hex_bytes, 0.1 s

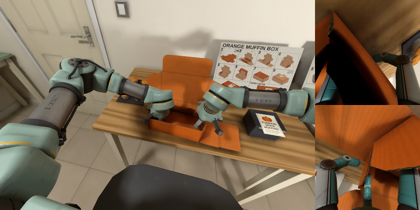R 221 476 398, 12 91 39, -95 0 30, 39, tips 0 -28 133, 24 14 132, -24 14 133. L 4 516 463, -6 87 49, -94 -22 28, 7, tips 0 21 135, 3 0 123, -8 -6 129. Base. Head 14 44. Camera 524, 0 69 72, 100 0 0

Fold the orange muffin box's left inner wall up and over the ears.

800800800800800800CA780080D8008008008008007F3800800800800800800800FFF800800800800800800800800800800800800800800
